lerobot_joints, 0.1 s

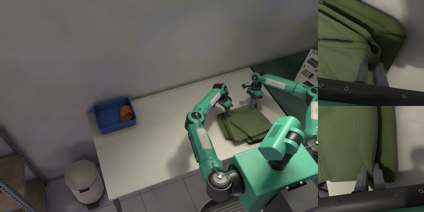R joints 82 44 -100 70 -67 91 -68, 607 -330 65, -43 23 -87, 90 8 -42, 10. L joints 80 -6 -99 47 -62 78 -35, 608 -154 61, -39 -29 -87, 90 6 -43, 12. Torso joints 646. Base. Camera -292 649 1650, 56 -19 -80, -33 -94 -1
{"right_j1.pos": 81.9, "right_j2.pos": 44.3, "right_j3.pos": -100.4, "right_j4.pos": 70.3, "right_j5.pos": -67.1, "right_j6.pos": 90.6, "right_j7.pos": -68.5, "right_grip.pos": 9, "left_j1.pos": 79.5, "left_j2.pos": -6.0, "left_j3.pos": -99.4, "left_j4.pos": 47.1, "left_j5.pos": -62.3, "left_j6.pos": 78.1, "left_j7.pos": -35.4, "left_grip.pos": 11, "t1.pos": 645.9, "forward.pos": 0.0, "left.pos": 0.0, "turn_left.pos": 0.0}

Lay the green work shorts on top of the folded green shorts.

{"right_j1.pos": 81.9, "right_j2.pos": 43.7, "right_j3.pos": -100.2, "right_j4.pos": 69.8, "right_j5.pos": -67.3, "right_j6.pos": 90.1, "right_j7.pos": -68.0, "right_grip.pos": 6, "left_j1.pos": 79.5, "left_j2.pos": -6.2, "left_j3.pos": -99.3, "left_j4.pos": 45.7, "left_j5.pos": -62.2, "left_j6.pos": 78.7, "left_j7.pos": -36.5, "left_grip.pos": 6, "t1.pos": 645.9, "forward.pos": 0.0, "left.pos": 0.1, "turn_left.pos": 0.0}
